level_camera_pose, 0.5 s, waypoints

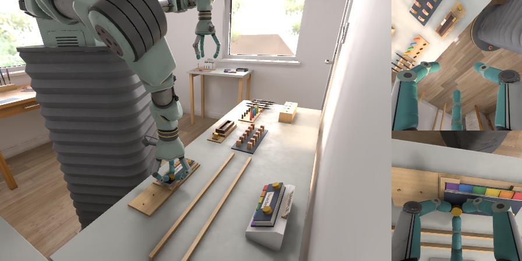R -89 431 554, -1 100 -1, 80 1 59, 24, tips 0 -20 132, 17 10 132, -17 10 133. L 43 106 1059, 1 100 0, -71 0 -70, 75, tips 0 46 146, 39 -23 146, -39 -23 146. Base. Camera 460, -1 43 90, 100 3 0
R478608388499600499580501559024t500500500i500500500m500500500 L511526515501600500429500430075t500500500i500500500m500500500 B500500500

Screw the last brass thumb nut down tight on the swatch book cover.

R478608389500600500599500512015t500504499i494497498m506497498 L511526515501600500429501430075i501500500m499500500
